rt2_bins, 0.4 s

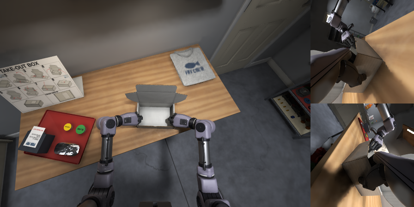R 411 -123 41, 51 21 -83, -9 98 19, 3, tips 14 41 122, 22 59 124, 5 59 124, -12 43 56, -28 40 51. L 419 117 40, 50 -23 -83, 14 97 -19, 3, tips 14 -39 122, 21 -57 124, 5 -57 125, -12 -44 56, -28 -40 51. Base. Head 0 69. Camera 218 0 809, 37 0 -93, 0 -100 0

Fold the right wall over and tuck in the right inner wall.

0 131 127 136 128 128 128 255 126 118 134 128 133 130 128 133 131 128 128 128 128 128 128 130 128 137 128 128 128 255 125 140 135 128 122 130 128 121 132 128 128 128 128 128 128 128 128 128 128 128
